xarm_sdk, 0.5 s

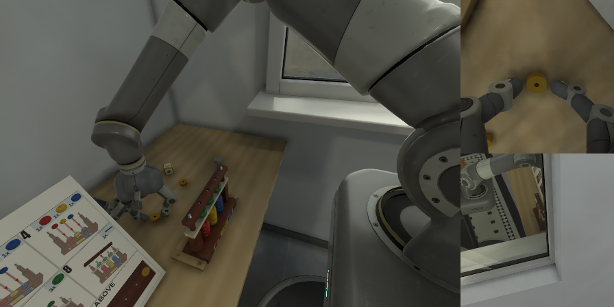R 599 -14 29, 0 0 -100, 78 62 0, 36, tips 0 -31 176, 30 123 159, 0 28 178, -30 124 157. Base. Camera 216 230 511, 36 -72 -59, -91 -42 -5
arm.set_servo_cartesian([599.2, -14.3, 28.7, -179.8, 0.0, 128.6])
arm.set_gripper_position(200)
arm.move_thumb(0.0, -31.4, 175.5)
arm.move_index(30.3, 122.8, 158.8)
arm.move_middle(0.0, 27.8, 178.2)
arm.move_ring(-30.3, 124.4, 157.2)
base.move(0.0, 0.0, 0.0)

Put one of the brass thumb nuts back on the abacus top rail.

arm.set_servo_cartesian([599.1, -14.4, 24.2, -179.9, 0.1, 128.6])
arm.set_gripper_position(110)
arm.move_thumb(0.0, -21.8, 175.5)
arm.move_index(30.3, 125.0, 156.4)
arm.move_middle(0.0, 18.8, 178.3)
base.move(-0.1, 0.0, 0.0)
